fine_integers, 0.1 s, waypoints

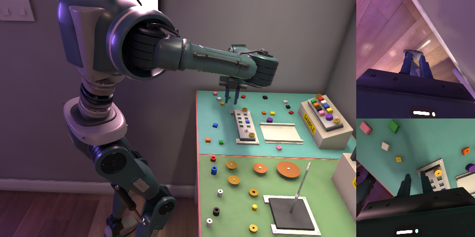R 480 -124 857, 0 0 -100, 65 -76 0, 26. L -8 320 404, -3 -1 -100, 100 1 -3, 21. Base. Camera -250 -831 1454, 45 68 -57, 84 -54 1
48011,-12401,85700,29435,10944,-3,2566,-765,31975,40369,-22066,-22229,441,2059,0,0,0

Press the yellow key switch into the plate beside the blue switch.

48641,-7444,84788,30119,8912,-29,2566,-659,31927,40393,-22138,-22188,323,2059,50,-5,-1
